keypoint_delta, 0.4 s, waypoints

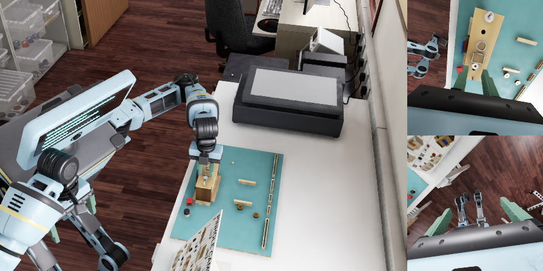R -326 924 731, 0 100 0, -62 0 -79, 110. L 22 1130 1129, 0 100 0, 98 0 -21, 30. Base. Camera 1257, 1 65 76, 100 -1 0

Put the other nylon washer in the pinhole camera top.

R500500500 L500521500500501500500501500 B500500500
